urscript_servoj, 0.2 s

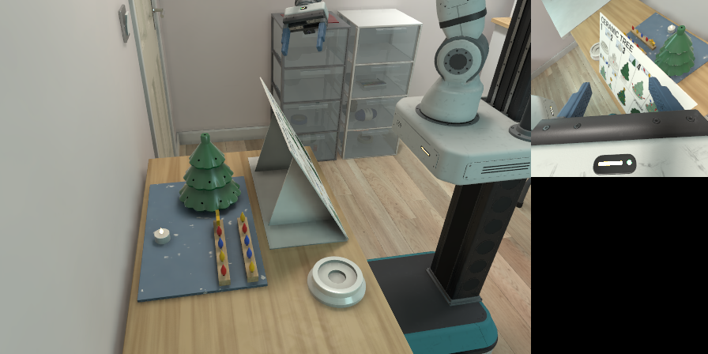R joints 39 15 120 51 76 60, 452 -102 1164, 28 75 -60, 84 -49 -22, 84. Torso joints 586. Base. Camera 732 964 1494, -14 -82 -56, -99 17 0
servoj([0.6847, 0.2583, 2.0975, 0.8936, 1.3319, 1.0422])
rq_move(60)
set_torso([0.586])
set_base([0.000, 0.000, 0.0000])

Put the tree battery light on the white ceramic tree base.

servoj([0.5931, 0.2932, 2.0038, 0.8492, 1.2862, 1.0148])
rq_move(122)
set_base([0.000, 0.000, -0.0002])
